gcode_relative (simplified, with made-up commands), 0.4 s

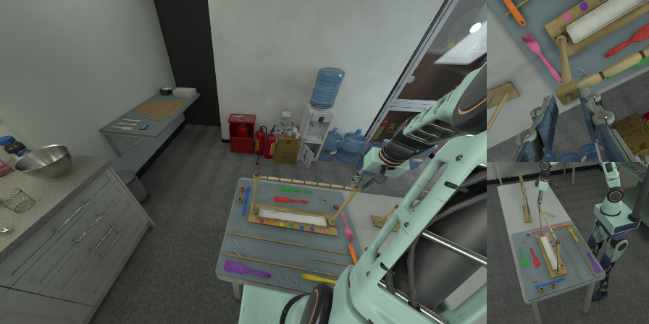R 488 -234 1106, 24 -6 -97, 26 97 0, 30. Base. Camera 2 149 1599, 73 13 -67, 17 -98 0

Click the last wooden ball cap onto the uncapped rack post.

G91 G1 X2.7 Y-0.5 Z16.5 A2.9 B10.1 C0.3 S29.8
